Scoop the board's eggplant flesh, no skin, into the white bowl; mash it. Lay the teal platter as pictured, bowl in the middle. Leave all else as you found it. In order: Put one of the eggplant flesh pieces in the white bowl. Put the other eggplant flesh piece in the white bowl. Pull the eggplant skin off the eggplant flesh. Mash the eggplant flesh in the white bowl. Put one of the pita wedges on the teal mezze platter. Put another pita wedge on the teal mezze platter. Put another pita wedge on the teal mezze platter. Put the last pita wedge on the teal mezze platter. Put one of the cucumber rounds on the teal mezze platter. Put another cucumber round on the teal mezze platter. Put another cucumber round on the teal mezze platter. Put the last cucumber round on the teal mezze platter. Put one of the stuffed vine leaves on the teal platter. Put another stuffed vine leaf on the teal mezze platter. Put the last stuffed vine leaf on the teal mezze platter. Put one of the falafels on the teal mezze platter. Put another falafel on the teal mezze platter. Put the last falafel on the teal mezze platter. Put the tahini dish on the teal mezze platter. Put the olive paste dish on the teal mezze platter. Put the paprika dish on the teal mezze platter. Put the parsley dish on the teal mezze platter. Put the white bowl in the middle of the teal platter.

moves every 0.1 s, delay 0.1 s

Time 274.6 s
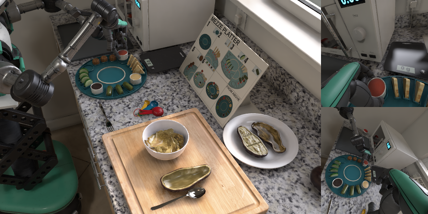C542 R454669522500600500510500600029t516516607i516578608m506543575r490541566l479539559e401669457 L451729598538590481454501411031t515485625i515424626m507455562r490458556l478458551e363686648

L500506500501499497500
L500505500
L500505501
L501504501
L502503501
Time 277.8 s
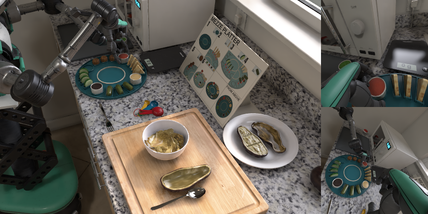C542 R454669522500600500510500600029t516516607i516578608m506543575r490541566l479539559e401669457 L451735598541590482455503411042t515493625i515415626m507457573r490460564l478460557e363688647

L499491501m500500501l501500501
L499476501
L496464508500494500500
L489461522499484501500l500501501e497482503
L482466536498475502500e494484507
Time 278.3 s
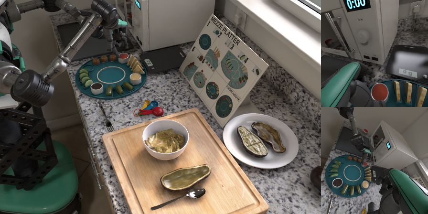C542 R454669522500600500510500600029t516516607i516578608m506543575r490541566l479539559e401669457 L450725601542590485460503408042t515493625i515415626m507457574r490459566l479460559e362685648

L477475546498468502500e493488508
L475488550499464502500e494492507
L474498552499462502500e493488507
L478509545500467502500e493486506
L485520533500476501500e496495504
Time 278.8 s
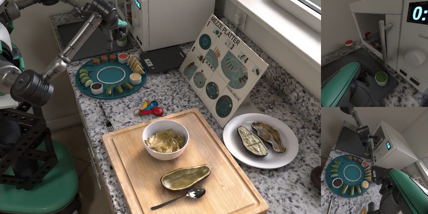C542 R454669522500600500510500600029t516516607i516578608m506543575r490541566l479539559e401668457 L437717625543590507517499401042t515493625i515415626m507457574r490459566l478461559e359678652

L491522519500486501500
hold
L499503502
hold
hold
hold
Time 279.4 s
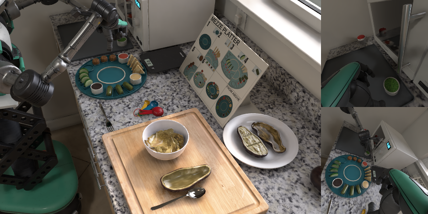C542 R454669522500600500510500600029t516516607i516578608m506543575r490541566l479539559e401668457 L434723632540591514533500406042t515493625i515415626m507457574r490459566l478461559e357678653

L512506506
L523513511
L524518511
L519519508
L514519505
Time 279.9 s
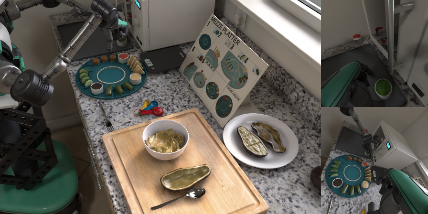C542 R454669522500600500510500600029t516516607i516578608m506543575r490541566l479539559e401668457 L442729636540591514534500406042t515493625i515415626m507457574r490459566l478461559e360680651

L510517504
L505511502
hold
hold
L499500500
hold
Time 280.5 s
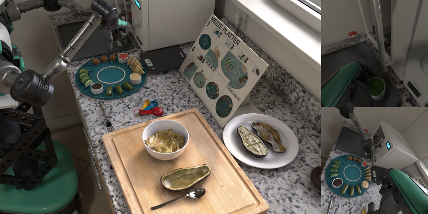C542 R454669522500600500510500600029t516516607i516578608m506543575r490541566l479539559e401668457 L445735637540591514533500406042t515493625i515415626m507457574r490459566l478461559e362684648

hold
hold
L500500500
hold
hold
Lt500496500i500505500
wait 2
Lt500497500i500505500
Lt500497500i500505500
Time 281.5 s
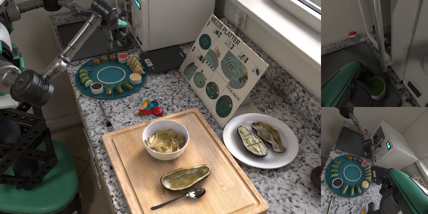C542 R454669522500600500510500600029t516516607i516578608m506543575r490541566l479539559e401668457 L445735637540591514533500406036t515489625i515419626m507457574r490459566l478461559e362684648

Lt500497500i500505500
Lt500496500i500505500
Lt500499500i500502500
Lt500494499i500506499m500500499r500500499l501500499
Lt501489499i501512498m500500497r500500497l501500497
Lt501485498i501514497
Lm500500497r500500497
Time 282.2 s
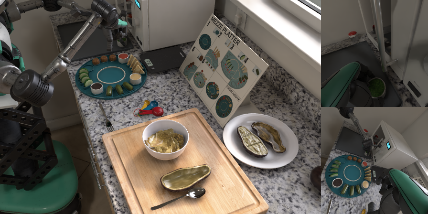C542 R454669522500600500510500600029t516516607i516578608m506543575r490541566l479539559e401668457 L445735637540591514533500406031t515486624i515424625m507457573r490459565l479461558e362684648

Lt501484498i502515497m500500497r500500497l501499497
Lm500500497
Lm500500497r500500497
Lm500500497r500499497l500500498
hold
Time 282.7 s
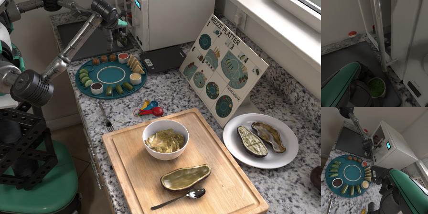C542 R454669522500600500510500600029t516516607i516578608m506543575r490541566l479539559e401668457 L445735637540591514533500406030t515486624i516425625m507457569r490460560l479460554e362684648

L497497499m500500497r500499497l500500498
L493493498
L486490495e496492506
L479492492m500499498r499499499l500499499e493492509
L474492489
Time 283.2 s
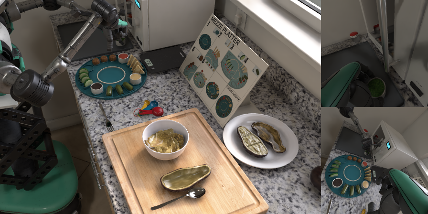C542 R454669522500600500510500600029t516516607i516578608m506543575r490541566l479539559e401668457 L443733636540591514533500406030t515486624i516425625m507456565r490459557l479460552e361683650

L472489487
L474480486
L479468484500502500500e494475503
L483465480500510500500e491459501
L484472475500522501500e483464509
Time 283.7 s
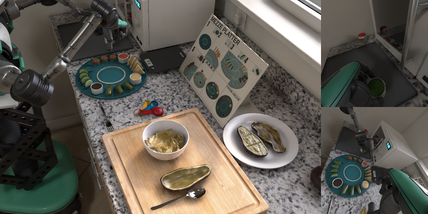C542 R454669522500600500510500600029t516516607i516578608m506543575r490541566l479539559e401668457 L430725629541590513532500405031t515486624i516425625m507455563r490458556l478459551e356678654

L484482473500532501500e480482515
L485490474500536500500e478491518
L487495475500537500500
L489496474500537500500
L489497474500537500500
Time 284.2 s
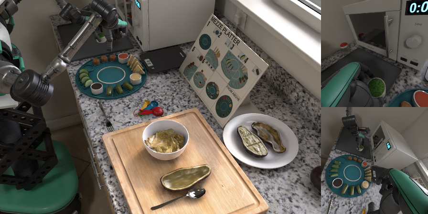C542 R454669522500600500510500600029t516516607i516578608m506543575r490541566l479539559e401668457 L423716615542591492480500402030t515486624i516425625m507455563r490458556l478459551e346667661

L489497474500536500500
L489498474500536500500
L490499473499537499500
L490500474499537499500
L491500474499537500500
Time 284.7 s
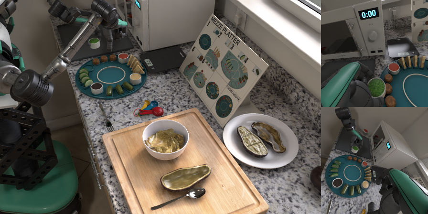C542 R454669522500600500510500600029t516516607i516578608m506543575r490541566l479539559e401668457 L418716600528591469425500434030t515486624i516425625m507455563r490458556l478459551e336671669

L491502473499537500500
L491502472499537500500e496505503
L492508474499534500500
L494516477499530499500
L496525484499522500500
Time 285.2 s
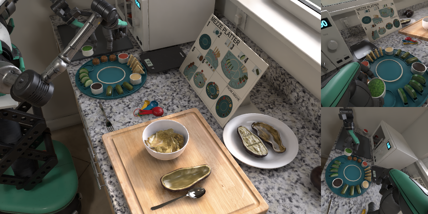C542 R454669522500600500510500600029t516516607i516578608m506543575r490541566l479539559e401669457 L412717586503591458400500493030t515486624i516425625m507455563r490458556l478459551e332675671

L498530492500511500500
L499525498
L499513500
hold
hold
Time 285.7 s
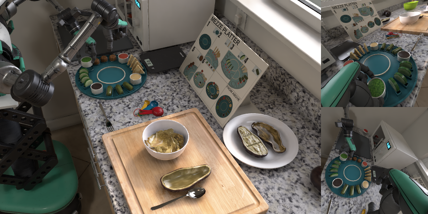C542 R454669522500600500510500600029t516516607i516578608m506543575r490541566l479539559e401669457 L411729581495591458401500513030t515486624i516425625m507455563r490458556l478459551e335682671

hold
L500503500t503484498r500499499l500499500
L500506499
L500507499500500499500
L501507499
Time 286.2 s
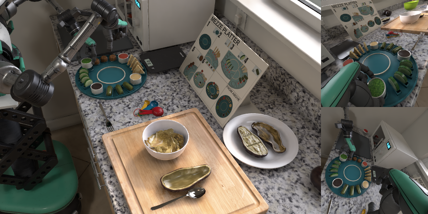C542 R454669522500600500510500600029t516516607i516578608m506543575r490541566l479539559e401669457 L411731581495591458401500513030t516486625i516425625m507455563r490457556l478458551e335683671

L500506499
L500505499
L501504500t500484498
L502503501e500498500
L500501502
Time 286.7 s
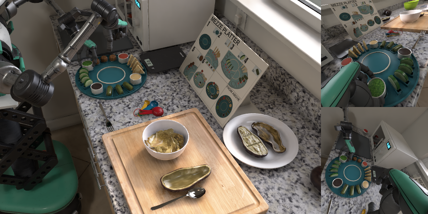C542 R454669522500600500510500600029t516516607i516578608m506543575r490541566l479539559e401669457 L411733581495591458401501513031t516486625i516425625m507455563r490457556l478458551e335684671

L498501502
L497503500
L498502498
L500501497
L502501497
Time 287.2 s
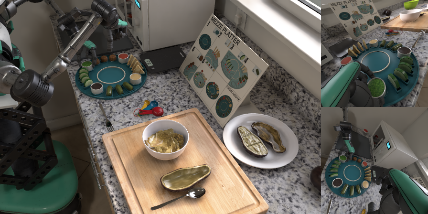C542 R454669522500600500510500600029t516516607i516578608m506543575r490541566l479539559e401668457 L410734581496591458401501513030t516486625i516425625m507455563r490457556l478458551e335684671

L502502500
L502502502
L501503502
L499503500
hold
